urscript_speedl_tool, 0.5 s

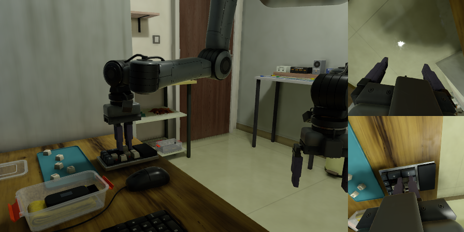R -148 261 709, 0 100 0, 85 0 52, 17. L 329 288 527, 0 100 0, -97 0 23, 94. Base. Camera 308, 0 24 97, 100 1 0

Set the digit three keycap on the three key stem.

speedl(in_tool([0.000, 0.000, 0.006, 0.00, 0.00, 0.00]), a=5) # right
rq_move(183) # right
speedl(in_tool([0.000, 0.000, 0.000, 0.00, 0.00, 0.00]), a=5) # left
rq_move(0) # left
set_base([0.000, 0.000, 0.000])
